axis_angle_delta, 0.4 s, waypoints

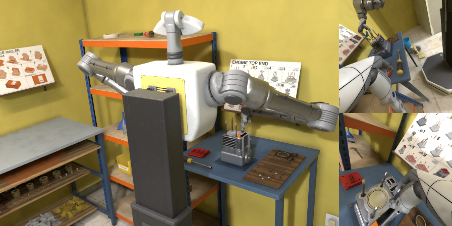R 508 -54 192, -10 18 -98, 88 47 0, 7, tips 16 34 134, 17 67 135, 7 47 80, -11 44 71. L 312 359 116, 0 0 -100, -30 95 0, 74, tips 9 10 133, 16 -112 134, 6 -47 81, -11 -43 72. Base. Camera -934 -777 817, 73 61 -31, 62 -78 -8

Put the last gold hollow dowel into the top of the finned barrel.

right position: 0.0 0.0 8.1; thumb: 0.0 0.0 0.0; index: 0.0 0.0 0.0; middle: 0.0 0.0 0.0; ring: 0.0 0.0 0.0
left position: 0.0 0.0 0.0; gripper: 7.4; thumb: 0.0 0.0 0.0; index: 0.0 0.0 0.0; middle: 0.0 0.0 0.0; ring: 0.0 0.0 0.0
base: 0.0 0.0 0.0
